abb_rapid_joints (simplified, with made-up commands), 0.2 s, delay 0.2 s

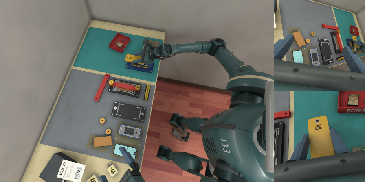R joints 49 55 -52 101 -136 50 32, 610 -273 80, 77 18 -62, 23 -97 0, 47. L joints 41 62 3 131 80 -89 -133, 430 274 308, 73 -36 -58, -17 -92 36, 110. Torso joints 344. Base. Camera 393 187 841, 14 -33 -94, -90 -43 2
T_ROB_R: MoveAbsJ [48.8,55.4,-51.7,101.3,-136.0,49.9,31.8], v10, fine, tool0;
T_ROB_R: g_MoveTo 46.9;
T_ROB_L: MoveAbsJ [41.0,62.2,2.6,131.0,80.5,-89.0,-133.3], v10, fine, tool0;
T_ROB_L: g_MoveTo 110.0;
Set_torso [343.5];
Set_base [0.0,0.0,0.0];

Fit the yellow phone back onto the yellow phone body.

T_ROB_R: MoveAbsJ [42.6,61.2,-50.6,108.3,-138.7,47.4,36.1], v150, fine, tool0;
T_ROB_R: g_MoveTo 36.9;
T_ROB_L: MoveAbsJ [41.0,62.2,2.6,131.0,80.4,-89.0,-133.3], v10, fine, tool0;
Set_base [0.0,0.1,0.0];
